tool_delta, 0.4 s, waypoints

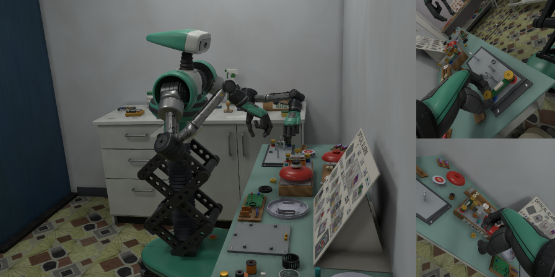R 167 455 1609, 0 100 0, 99 0 -15, 29, tips 15 25 124, 24 69 125, 7 70 126, -10 40 66, -22 39 60. L 354 603 1991, 1 100 0, 43 -1 90, 17, tips 16 -32 124, 24 -64 125, 6 -63 125, -9 -40 61, -21 -40 55. Base. Camera 648, -2 28 96, 100 7 0

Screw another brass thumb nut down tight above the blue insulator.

R500500500500500499499t500500500i500500499m500501500r500501499l500500500 L500499500500501479504t500502500i500497500m500497500r500500502l500500502 B500500500
